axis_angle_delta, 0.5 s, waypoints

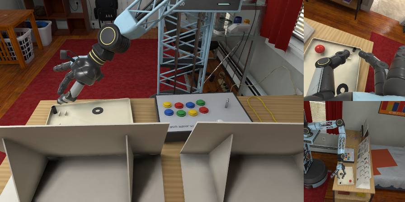R 675 -496 87, 17 -71 -68, -94 -33 12, 25, tips 0 -25 176, 30 123 158, 0 23 178, -30 125 157. Camera 1319 -153 537, -81 -3 -59, -4 100 0

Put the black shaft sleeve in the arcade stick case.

position: 0.4 -3.6 -2.1; rotation: 0.10 0.01 -0.99 5.4; thumb: 0.0 -0.1 0.0; index: 0.0 0.2 -0.2; middle: 0.0 0.0 0.0; ring: 0.0 0.0 -0.1
